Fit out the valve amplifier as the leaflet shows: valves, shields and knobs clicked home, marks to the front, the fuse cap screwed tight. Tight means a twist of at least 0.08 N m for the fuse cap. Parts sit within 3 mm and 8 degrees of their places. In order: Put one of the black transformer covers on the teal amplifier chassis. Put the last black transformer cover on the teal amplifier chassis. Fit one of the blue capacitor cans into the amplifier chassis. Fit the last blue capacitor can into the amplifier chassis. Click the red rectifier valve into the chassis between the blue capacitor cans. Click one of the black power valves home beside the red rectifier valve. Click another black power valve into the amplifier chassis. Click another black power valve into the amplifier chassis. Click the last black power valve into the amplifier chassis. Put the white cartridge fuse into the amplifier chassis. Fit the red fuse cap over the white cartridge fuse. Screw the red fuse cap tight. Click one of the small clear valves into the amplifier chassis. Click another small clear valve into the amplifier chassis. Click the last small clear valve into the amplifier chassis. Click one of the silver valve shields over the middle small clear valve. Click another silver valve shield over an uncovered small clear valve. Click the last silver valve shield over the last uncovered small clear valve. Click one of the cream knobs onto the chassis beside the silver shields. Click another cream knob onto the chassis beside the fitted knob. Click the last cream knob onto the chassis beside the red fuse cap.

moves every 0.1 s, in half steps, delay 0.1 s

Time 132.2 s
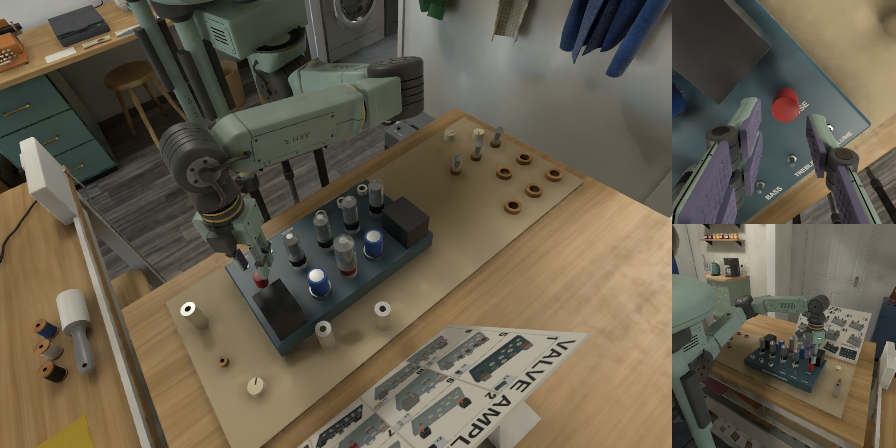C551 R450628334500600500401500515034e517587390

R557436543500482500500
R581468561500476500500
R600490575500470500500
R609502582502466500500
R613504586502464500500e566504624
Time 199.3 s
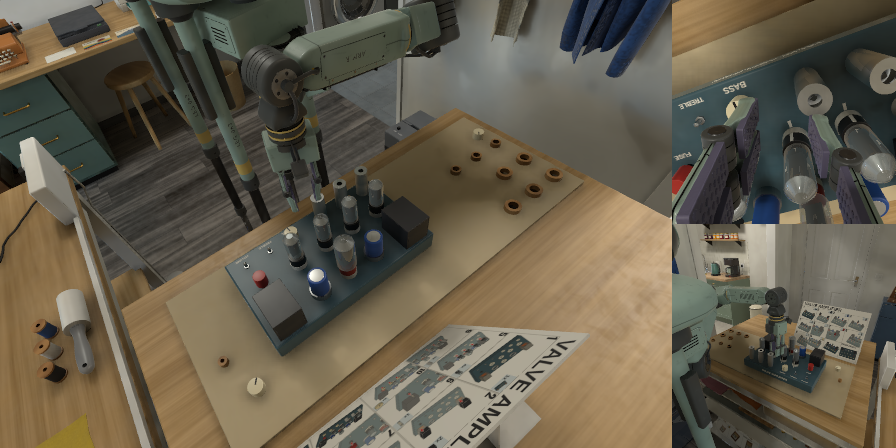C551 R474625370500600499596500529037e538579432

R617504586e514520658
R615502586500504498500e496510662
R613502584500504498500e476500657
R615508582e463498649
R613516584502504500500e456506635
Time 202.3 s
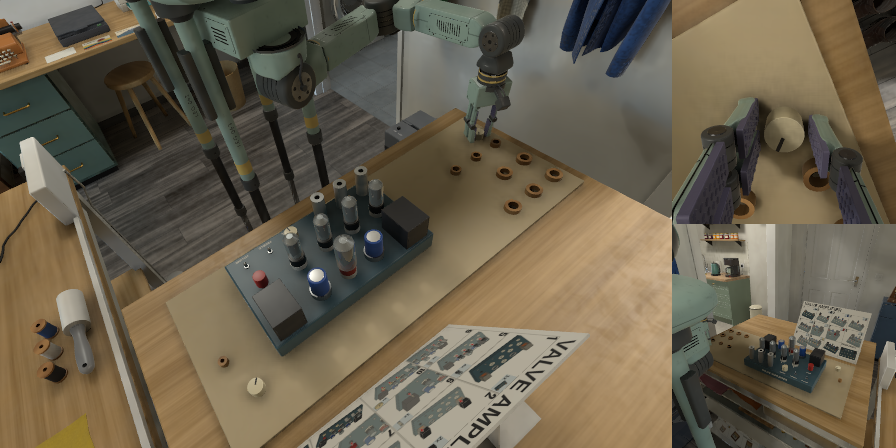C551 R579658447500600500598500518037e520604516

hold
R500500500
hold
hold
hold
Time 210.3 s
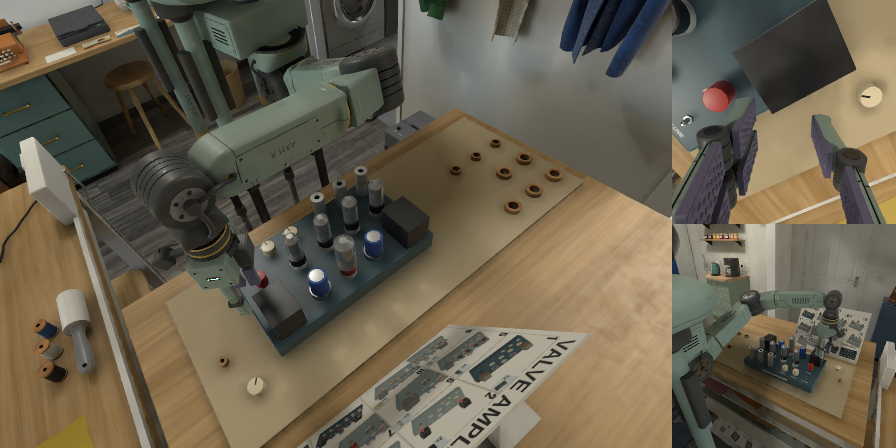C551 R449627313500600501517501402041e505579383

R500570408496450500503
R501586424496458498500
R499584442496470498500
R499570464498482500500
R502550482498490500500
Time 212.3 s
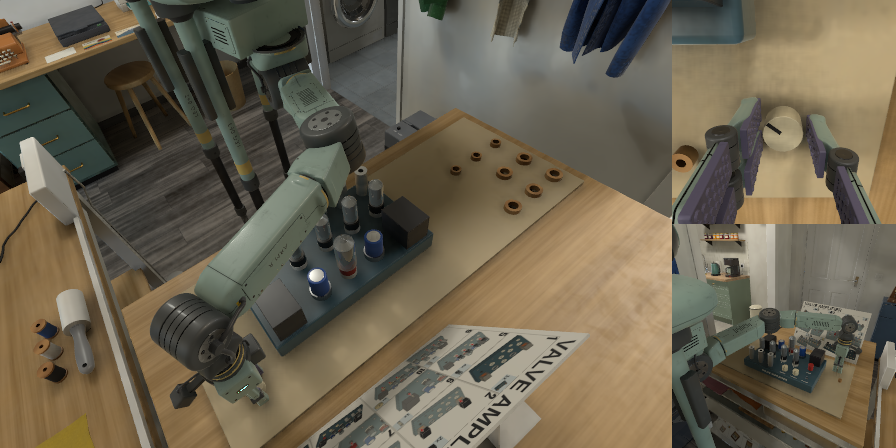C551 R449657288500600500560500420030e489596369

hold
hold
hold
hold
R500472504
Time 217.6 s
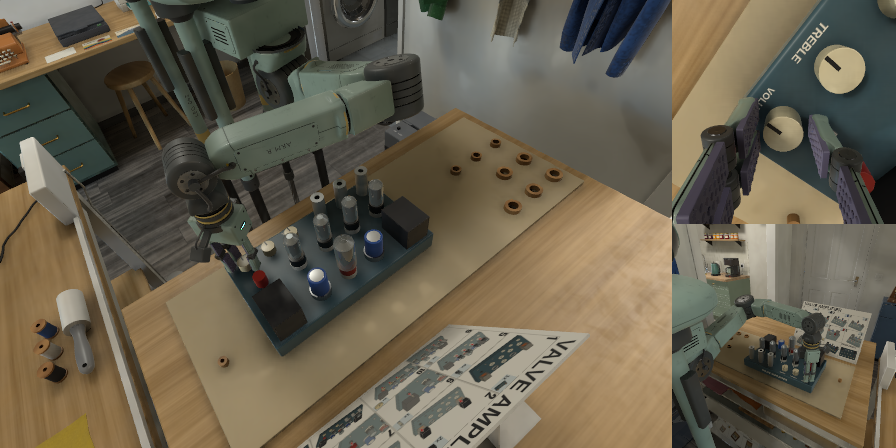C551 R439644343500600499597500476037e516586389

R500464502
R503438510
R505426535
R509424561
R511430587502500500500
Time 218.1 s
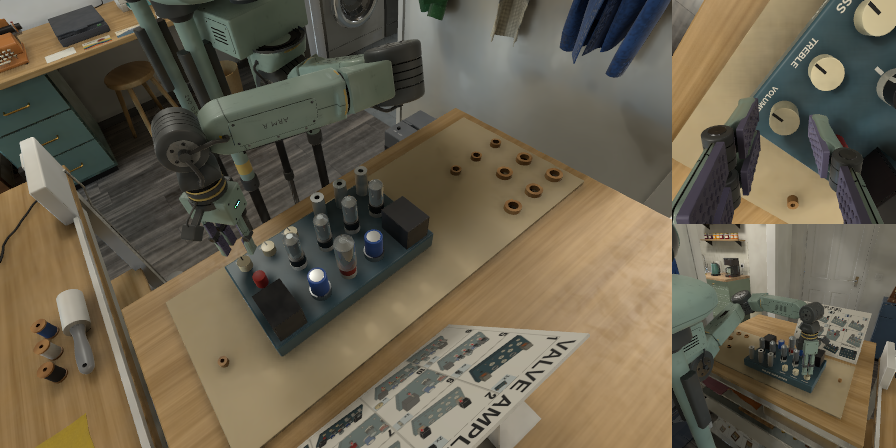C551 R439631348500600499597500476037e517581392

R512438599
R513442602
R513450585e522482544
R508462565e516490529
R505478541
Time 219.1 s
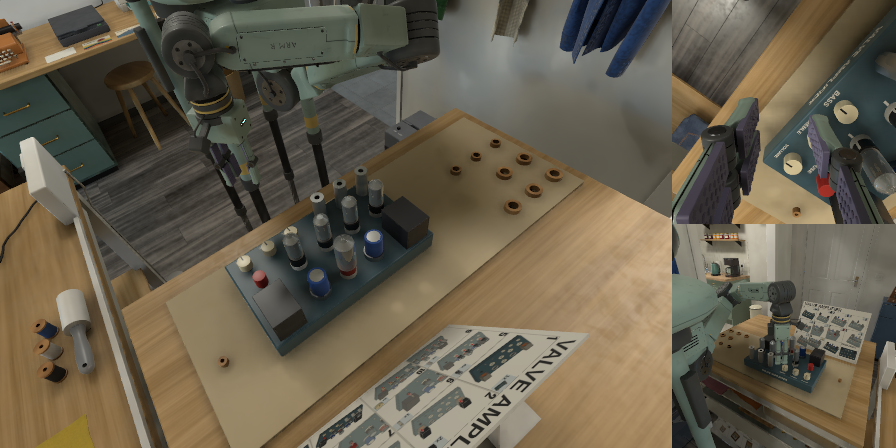C551 R443614374500600500597500476037e525572408

hold
hold
hold
hold
hold
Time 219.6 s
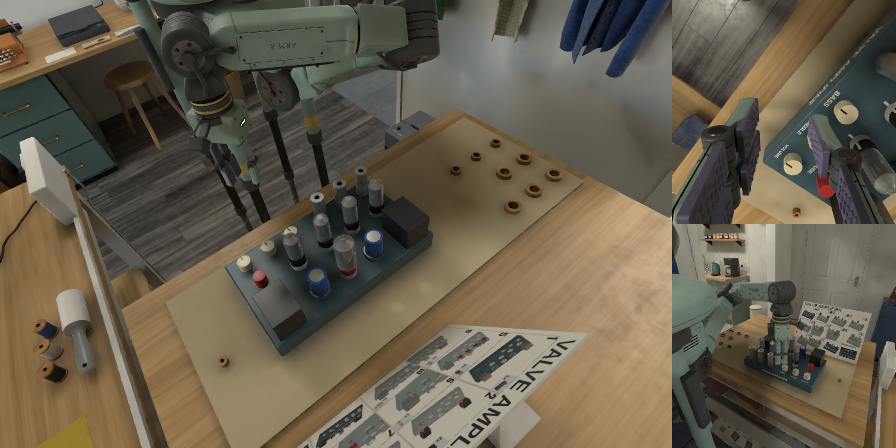C551 R443614374500600500597500476037e525572408

hold
hold
hold
hold
hold
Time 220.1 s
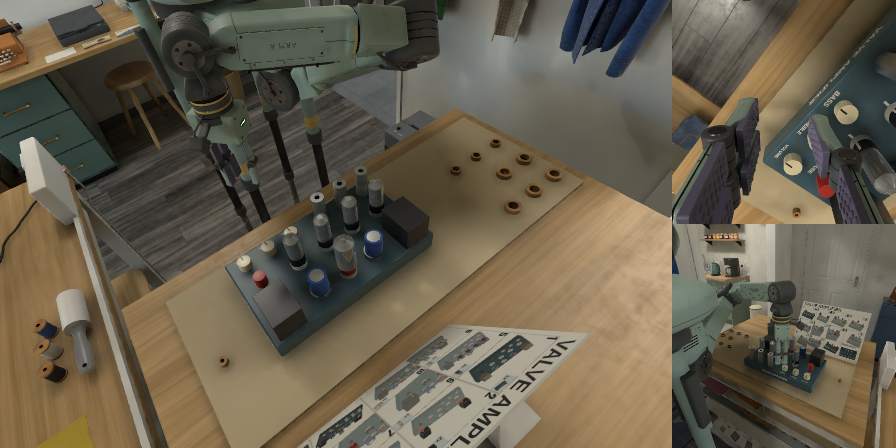C551 R443614374500600500597500476037e525572408

done
